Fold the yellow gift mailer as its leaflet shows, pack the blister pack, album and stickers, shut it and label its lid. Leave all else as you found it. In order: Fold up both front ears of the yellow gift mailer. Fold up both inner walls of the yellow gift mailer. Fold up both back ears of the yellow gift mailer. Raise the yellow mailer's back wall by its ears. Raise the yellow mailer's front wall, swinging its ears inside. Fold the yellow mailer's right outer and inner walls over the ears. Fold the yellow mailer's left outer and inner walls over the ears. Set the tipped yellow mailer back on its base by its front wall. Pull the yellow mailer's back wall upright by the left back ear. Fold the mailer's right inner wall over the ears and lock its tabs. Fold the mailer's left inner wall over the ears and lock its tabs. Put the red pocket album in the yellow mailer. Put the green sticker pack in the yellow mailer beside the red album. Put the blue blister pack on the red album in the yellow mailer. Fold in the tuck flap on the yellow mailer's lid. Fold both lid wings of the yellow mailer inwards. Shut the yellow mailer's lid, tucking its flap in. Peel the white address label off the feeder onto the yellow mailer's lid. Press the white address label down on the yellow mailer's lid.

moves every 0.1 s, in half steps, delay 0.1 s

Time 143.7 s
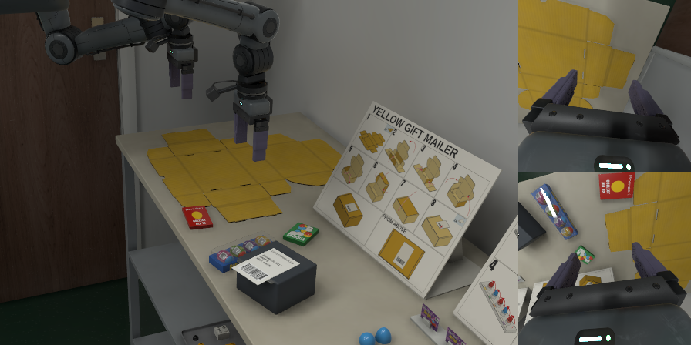C526 R502672625500600500459500591094e451575582 L453677730500600500459500591094e371652751

hold
R500496500 L500496500
R500488500e500486500 L500486500e500486500
R500474500e500472500 L500474500e500472500
R502462499e500462500 L502464499e500462500
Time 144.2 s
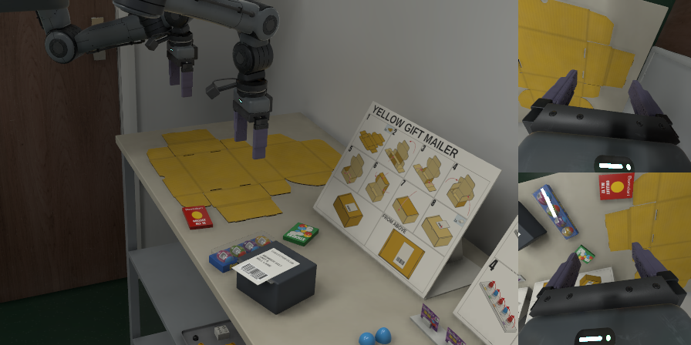C526 R502668625500600500459500591094e451572582 L453672730500600500459500591094e371649751

R500454500e499458498 L500456500e502460499
R500450500e497458499 L500450500e502458499
R500452500e497458499 L500452500e502458499
R500458500e500458500 L500458500e500458500
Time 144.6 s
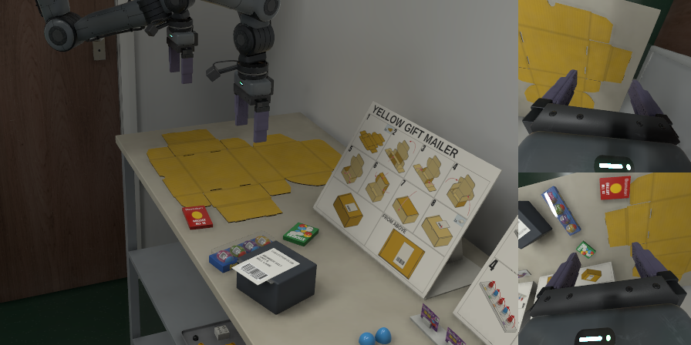C526 R502659625500600500459500591094e450562581 L453663730500600500459500591094e371640751

R500460500e500458500 L500460500e500458500
R500460500e500458500 L500460500e500458500
R500460500e500460500 L500460500e500460500
R500460500e500460500 L500460500e500460500
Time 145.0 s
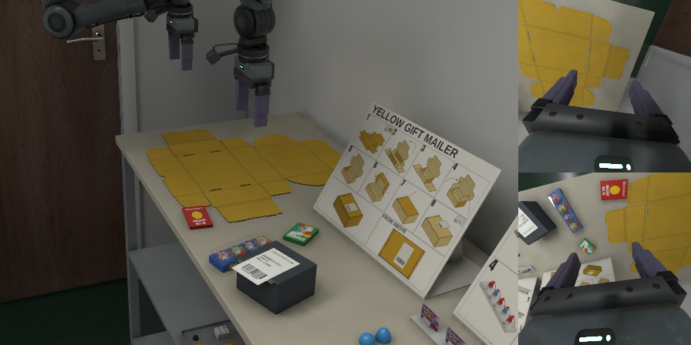C526 R502648625500600500459500591094e450553581 L453653730500600500459500591094e371631751

R500462500e500460500 L500460500e500460500
R500460500e500460500 L500460500e500460500
R500460500e500460500 L500460500e500460500
R500460500e500460500 L500460500e500460500
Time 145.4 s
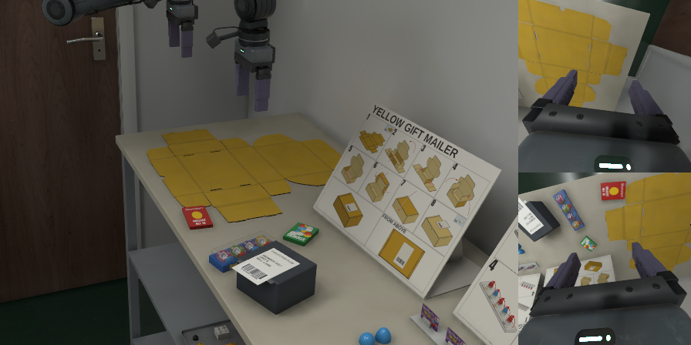C526 R502640625500600500459500591094e450544581 L453644730500600500459500591094e371622751

R500460500e500460500 L500460500e500460500
R500464500e501462502 L500466500e498460501
R500476500e503466503 L500476500e496464501
R500490500e503480503 L500490500e496480501
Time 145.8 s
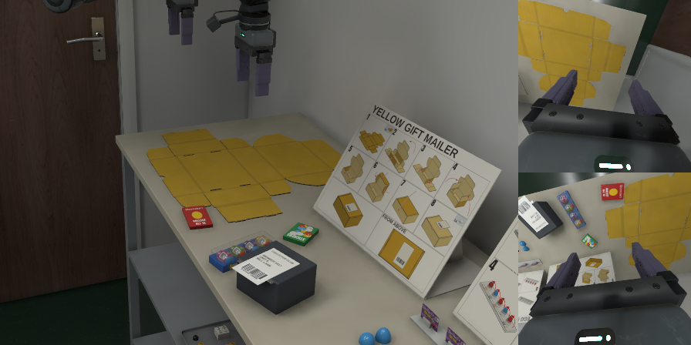C526 R502633625500600500459500591094e451536582 L454637730500600500459500591094e371613751

hold
hold
hold
hold
hold
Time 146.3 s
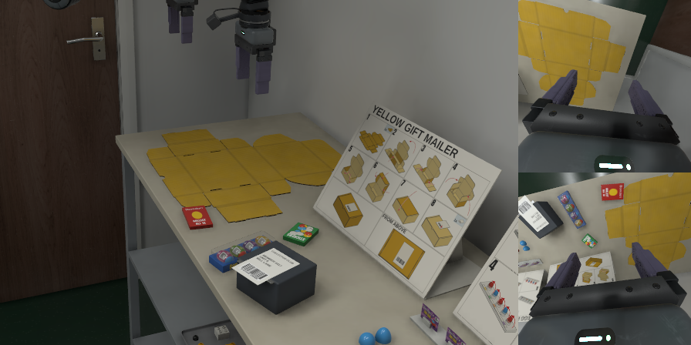C526 R502633625500600500459500591094e451535582 L453638730500600500459500591094e371613751

hold
Le505500515
Le508500525
hold
hold
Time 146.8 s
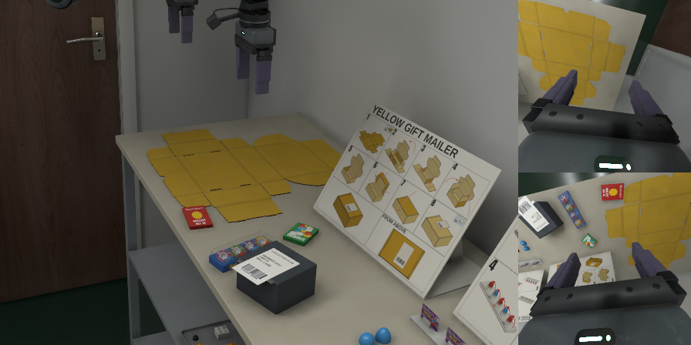C526 R502633625500600500459500591094e451535582 L454638730500600500459500591094e372613755

hold
B502498500
B507493500
B514486500
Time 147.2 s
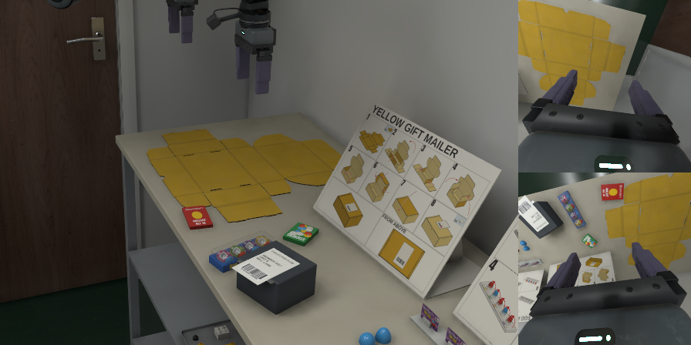C526 R504633624500600500459500591094e452535581 L455638730500600500459500591094e373613754

B521479499
B528472499
B534466499
B539462499
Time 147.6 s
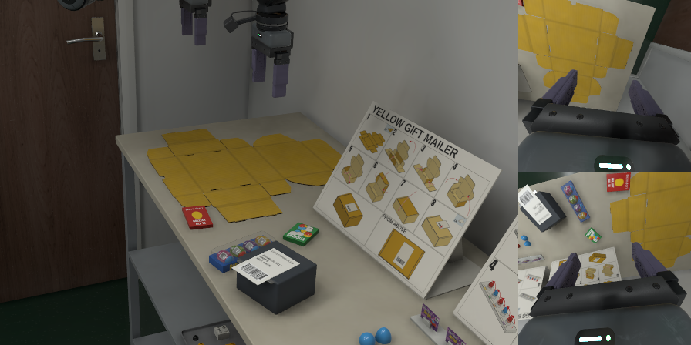C526 R516633619500600500460500591094e467535575 L467638725500600500460500591094e389613748

B543458498
B546455498
B547454499
B547453499
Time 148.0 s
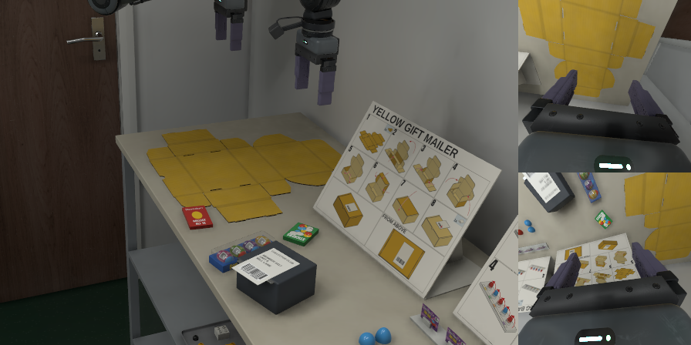C526 R541633609500600500460500592094e493535565 L493638715500600500460500592094e415613738

B546454498
B545456498
B542459499
B537463499
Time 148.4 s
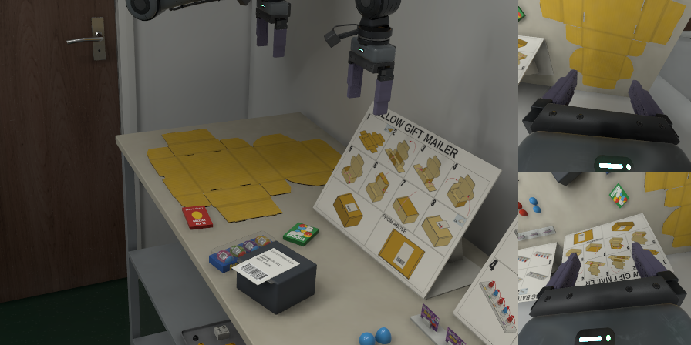C526 R568633598500600500460500592094e519535554 L520637704500600500460500592094e441613728

L498500501 B532468499
B526474499
B520481500
B513488500
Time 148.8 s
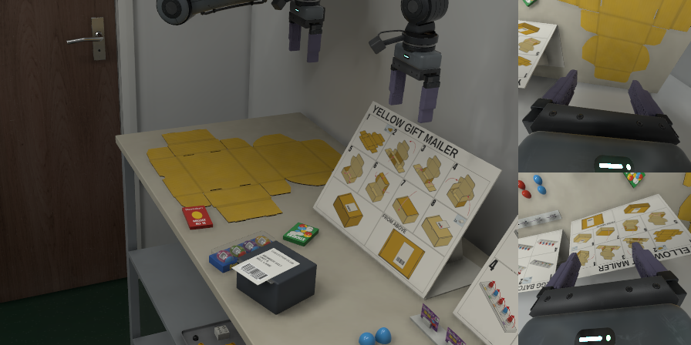C526 R587633590500600500461500592094e534535548 L539637696500600500461500592094e457613722

hold
hold
hold
hold
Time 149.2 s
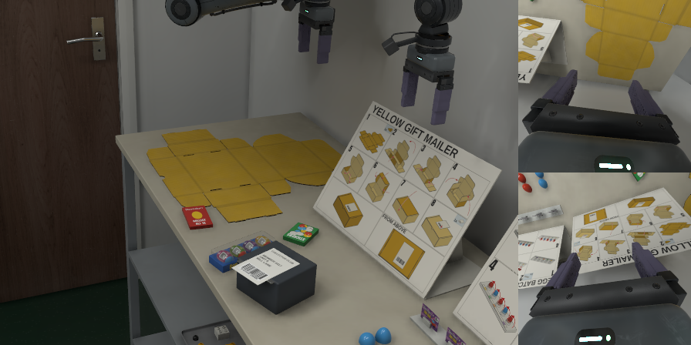C526 R588633590500600500461500592094e535535547 L540638696500600500461500592094e459613721

hold
hold
L465518496495500485496
L431536492489500470492
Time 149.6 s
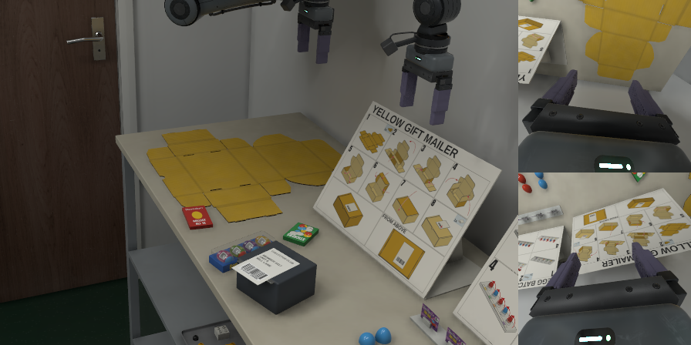C526 R588633589500600500461500592094e535535547 L540638696502600500461501592094e454614722

L411546490487500466500
L417540490487500466488
L419538490487502466500
L417538490487502466496
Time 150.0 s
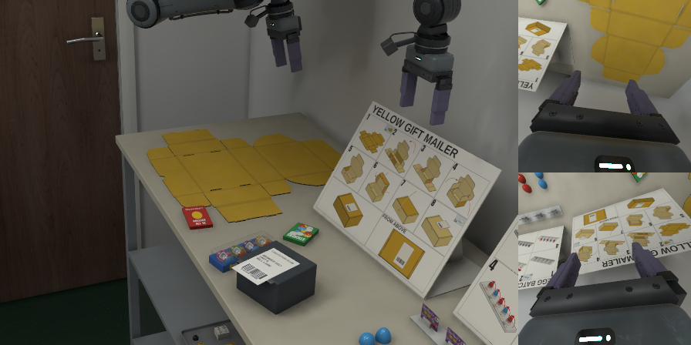C526 R588633589500600500461500592094e536535547 L519648693530595489464522591082e421616732

L417538490487500464500
L417536490485500465496e385446582
L417536490485502467500e394438564
L417536488487502466496e408434554
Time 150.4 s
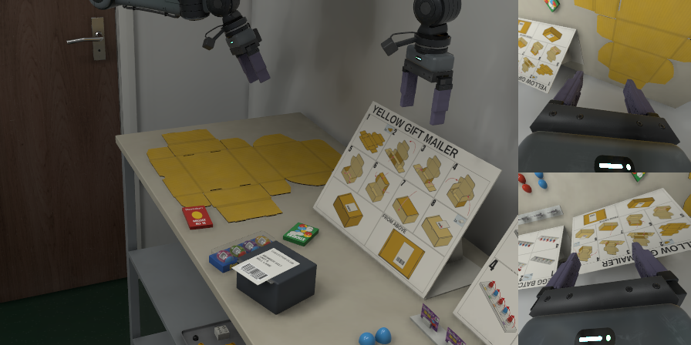C526 R588633590500600500461500592094e536535547 L503655692550584481471537588074e395605749

L418536492489500464500e424434547
L417536497488500468496
L422538512494500487500
L428544531503500510495
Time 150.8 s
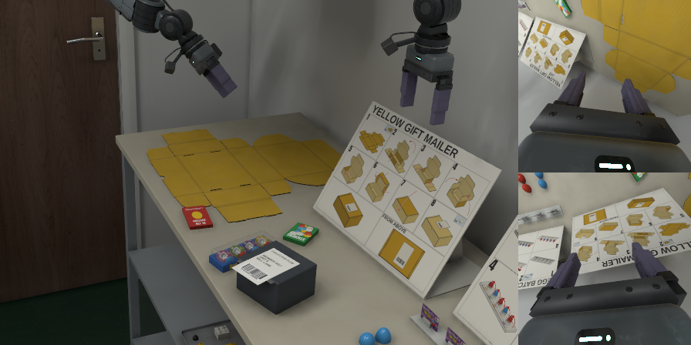C526 R588633589500600500461500592094e536535547 L485663690568569474482550585066e382592758

L432548544508500525500
L432552551508500533496
L433550553511502534500
L433550553511502536496
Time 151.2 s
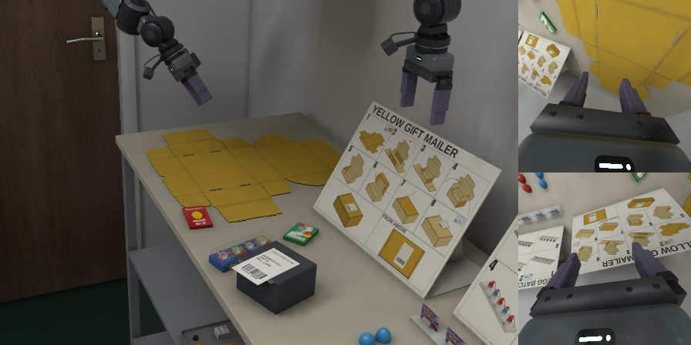C526 R588633590500600500461500592094e536535547 L469674700553582478473541587057e380586765

L431550553511500536500
L431548553511500534495
L428546552509500535500
L429546554509500537496
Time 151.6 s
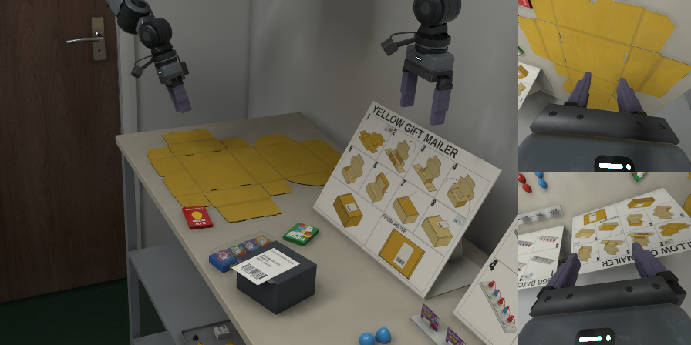C526 R588633589500600500461500592094e536535547 L452686713526595485464524590048e381583770

L431546553511502536500
L436542549510502532500
L461526531507500521500
L487508511
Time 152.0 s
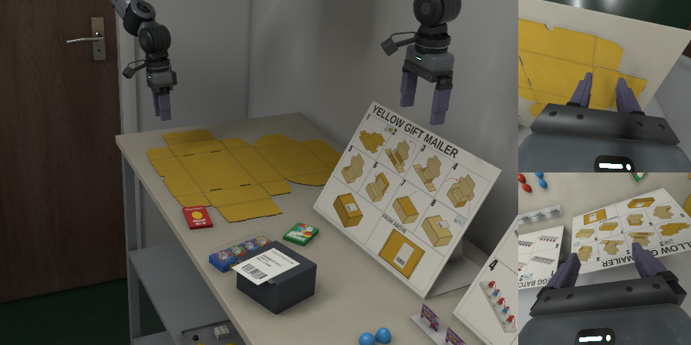C526 R588633590500600500461500592094e536535547 L439694723504600492461509592044e383583772

hold
hold
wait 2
R500502500
R499506504500498500500
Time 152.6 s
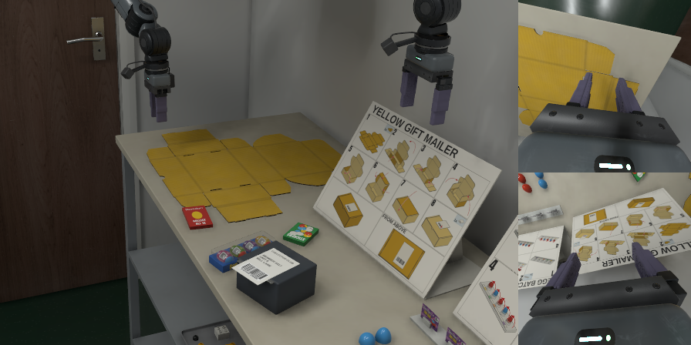C526 R588633590500600500461500592094e536535547 L439694723504600492461509592044e383583772

R499514509499496498500
R496522514499494498500
R495530518499490498500
R493536523499488496500
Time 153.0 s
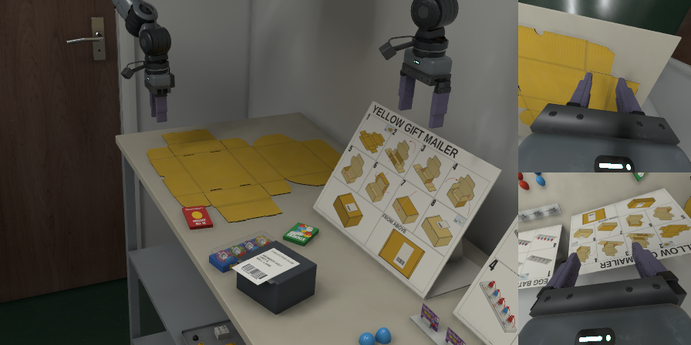C526 R587637592501600500457501590094e537537549 L439694723504600492461509592044e383583772

R490542528499488496500e507520508
R485548534501488496500e507530510
R478556538501486496500e508532512
R471562542501486496500e509534514
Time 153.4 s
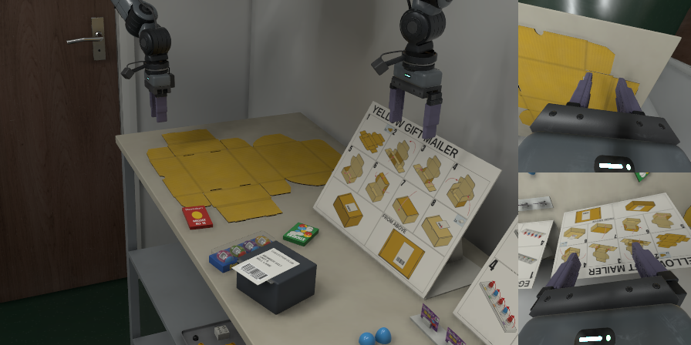C526 R584649599504600499448503585094e539542551 L439694723504600492461509592044e383583772

R465566549503484495500e509534516
R457568551505484494500e505540515
R448570556505486496500e500548515
R437574560508488498500e497554516
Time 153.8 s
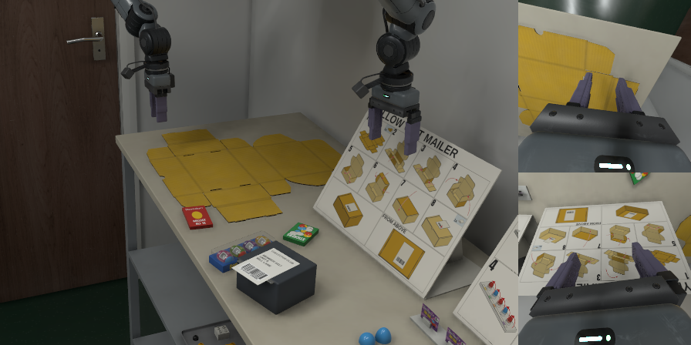C526 R576662609507600502439503579094e541552555 L439694723504600492461509592044e383583772

R429572560508490498500e494552514
R418570559508492498500e490554514
R410566560510492497500e480558510
R400562556510496499500e473560508
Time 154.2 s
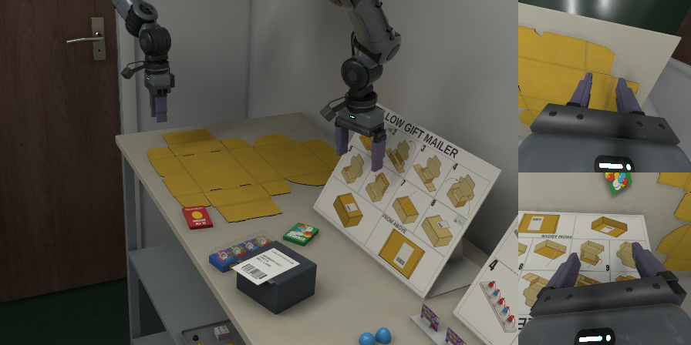C526 R559678622508599508433500575094e538564559 L439694723504600492461509592044e383583772

R395556554508500500500e469562510
R392548551509502501500e463562508
R390540545507504502500e456558506
R389534539505508503500e451556505
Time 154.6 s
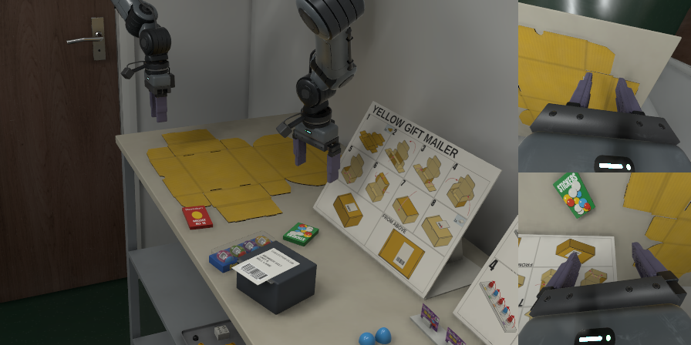C526 R533690635508599514434494575094e530578560 L439694723504600492461509592044e383583772

R389528535506510505500e449552503
R391522528504512505500e444548501
R395514520502512506500e441542500
R398510517500514506500e441538500
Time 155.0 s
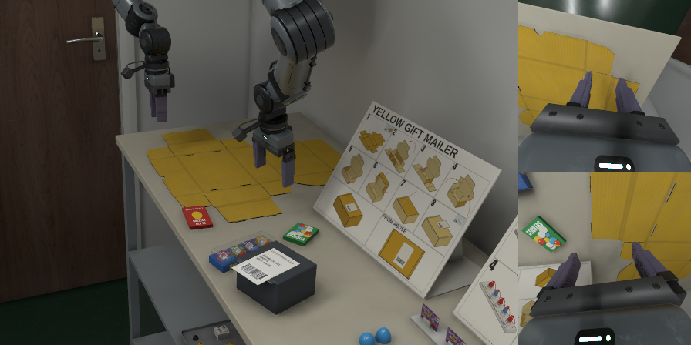C526 R512695641506599516440490580094e518588561 L439694723504600492461509592044e383583772

R407506510498514507500e441532500
R414502506496514508500e443526499
R420498504495514506500e447522498
R427496502495512506500e451518497
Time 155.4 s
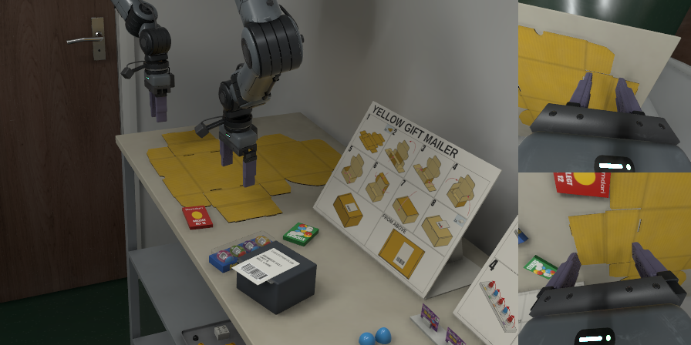C526 R489696643502599513451490587094e506594560 L439694723504600492461509592044e383583772

R437496499496510508500e455514497 L500500500
R449496497495510506500e461510497
R457496497495508506500e468508498
R465496496495508504500e475506500
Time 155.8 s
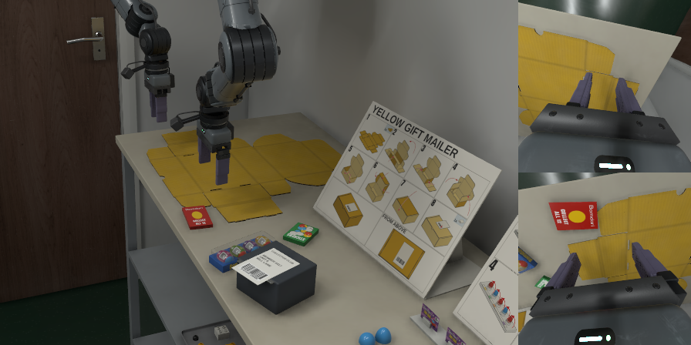C526 R478695642498599510457490590094e497597560 L439694723504600492461509592044e383583772

R476496497497506503500e481504500
R484496501e489500499
hold
hold
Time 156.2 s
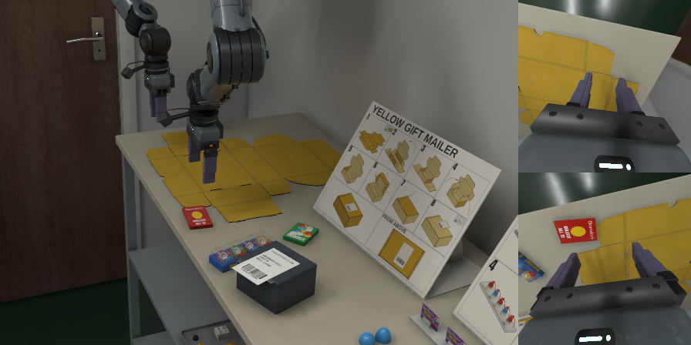C526 R474694642497600508461491591094e494597560 L439694723504600492461509592044e383583772

hold
R497520505500500500460 L500540500
R493538513500500500460 L503582501e520544471
R493542517500500500460 L502596499498500501500
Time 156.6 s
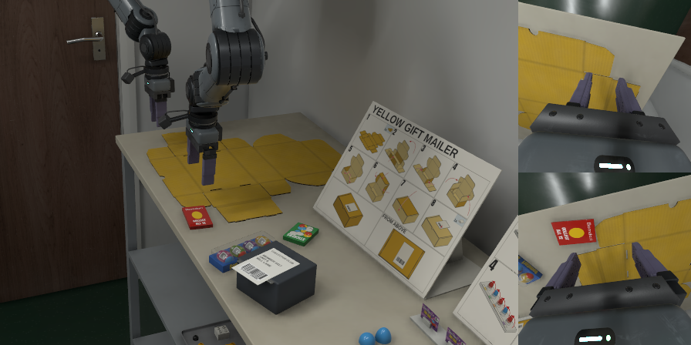C526 R472700644496600508461491591083e494599562 L439706723504600492461509592044e385588769

R495540516500500500460 L503586501
R493542517500500500469 L500552500
R493542517
R493542519
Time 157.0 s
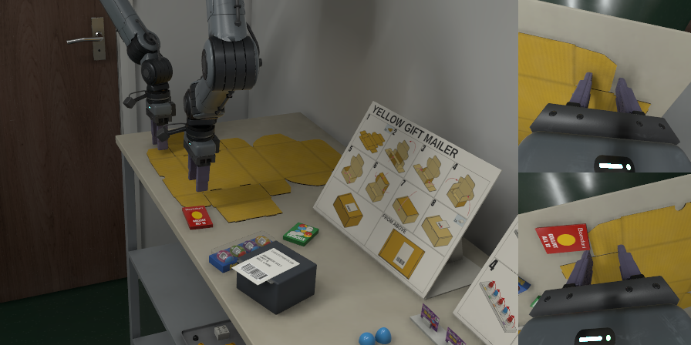C526 R471708647497600508461491591045e491604569 L439716723503600491461509592044e388594763

R494542514
R496536508
R500530500 L500500500
R507518483
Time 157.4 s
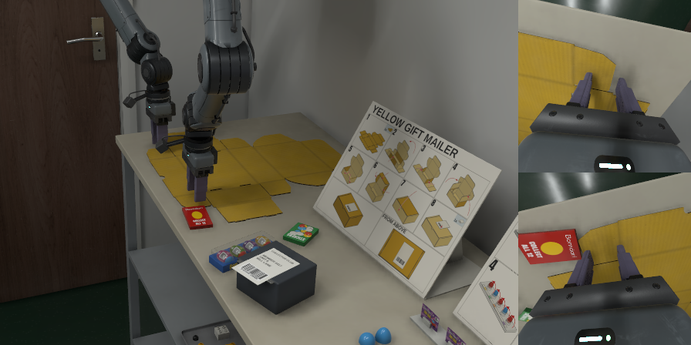C526 R471717649497600508461491591045e489607574 L439715723503600492461509592044e388594764

R513506469e513488481
R515500460e515484474
R516500464e511484476
R507504481 L500508500
